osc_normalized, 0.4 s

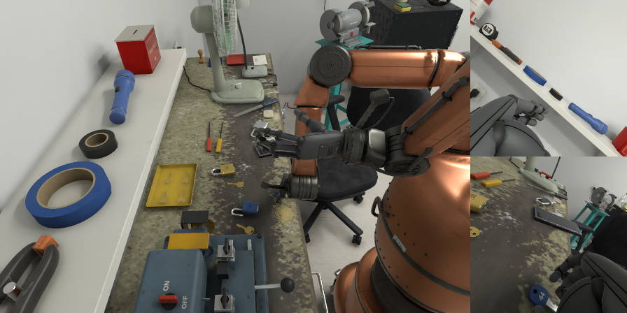R 459 -190 15, 31 -12 -94, -28 -96 3, 22, tips 13 16 91, 13 64 92, 5 36 62, -9 34 55. L 488 10 438, 66 -75 3, -75 -66 -2, 81, tips 13 10 103, 18 -89 104, 3 -89 105, -11 -90 102. Camera 546 473 768, 5 -75 -66, -100 -1 -7

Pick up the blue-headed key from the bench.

[0.015, -0.030, -0.105, 0.000, -0.012, 0.011, 0.45, 0.000, 0.000, 0.000, 0.000, 0.000, 0.000, 0.000, 0.000, 0.000, 0.000, 0.000, 0.000, 0.000, 0.000, 0.000, 0.000, 0.000, 0.000, -1.00, 0.000, 0.000, 0.000, 0.000, 0.000, 0.000, 0.000, 0.000, 0.000, 0.000, 0.000, 0.000]
